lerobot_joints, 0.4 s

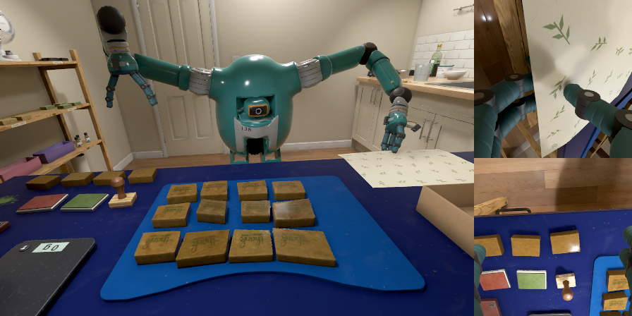R joints 109 113 -59 111 116 -108 -61, 368 -426 1078, 0 0 -100, 0 100 0, 126, tips 0 -75 146, 12 74 147, -12 74 147. L joints 114 139 -127 119 -40 27 -52, 355 478 842, 60 -36 -72, 76 -6 65, 18, tips 0 19 145, 12 -16 147, -12 -16 147. Torso joints 403. Camera 1128 -59 1179, -92 -4 -39, -1 100 -6
{"right_j1.pos": 108.5, "right_j2.pos": 113.5, "right_j3.pos": -58.6, "right_j4.pos": 110.8, "right_j5.pos": 115.8, "right_j6.pos": -107.6, "right_j7.pos": -60.5, "right_grip.pos": 100, "right_thumb_x.pos": 0.0, "right_thumb_y.pos": -74.9, "right_thumb_z.pos": 145.6, "right_index_x.pos": 11.5, "right_index_y.pos": 73.6, "right_index_z.pos": 146.7, "right_middle_x.pos": -11.5, "right_middle_y.pos": 73.6, "right_middle_z.pos": 146.7, "left_j1.pos": 113.9, "left_j2.pos": 139.3, "left_j3.pos": -127.3, "left_j4.pos": 118.8, "left_j5.pos": -40.2, "left_j6.pos": 27.5, "left_j7.pos": -51.7, "left_grip.pos": 14, "left_thumb_x.pos": 0.0, "left_thumb_y.pos": 18.8, "left_thumb_z.pos": 145.3, "left_index_x.pos": 11.5, "left_index_y.pos": -15.8, "left_index_z.pos": 146.8, "left_middle_x.pos": -11.5, "left_middle_y.pos": -15.8, "left_middle_z.pos": 146.8, "t1.pos": 403.1}

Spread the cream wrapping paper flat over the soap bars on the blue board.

{"right_j1.pos": 108.4, "right_j2.pos": 113.5, "right_j3.pos": -58.7, "right_j4.pos": 110.9, "right_j5.pos": 115.7, "right_j6.pos": -107.4, "right_j7.pos": -60.5, "right_grip.pos": 100, "right_thumb_x.pos": 0.0, "right_thumb_y.pos": -74.9, "right_thumb_z.pos": 145.6, "right_index_x.pos": 11.5, "right_index_y.pos": 73.6, "right_index_z.pos": 146.8, "right_middle_x.pos": -11.5, "right_middle_y.pos": 73.6, "right_middle_z.pos": 146.8, "left_j1.pos": 119.4, "left_j2.pos": 142.4, "left_j3.pos": -132.7, "left_j4.pos": 118.5, "left_j5.pos": -36.0, "left_j6.pos": 25.9, "left_j7.pos": -62.7, "left_grip.pos": 7, "left_thumb_x.pos": 0.0, "left_thumb_y.pos": 13.8, "left_thumb_z.pos": 143.5, "left_index_x.pos": 11.5, "left_index_y.pos": -11.3, "left_index_z.pos": 145.1, "left_middle_x.pos": -11.5, "left_middle_y.pos": -11.4, "left_middle_z.pos": 145.1, "t1.pos": 404.1}
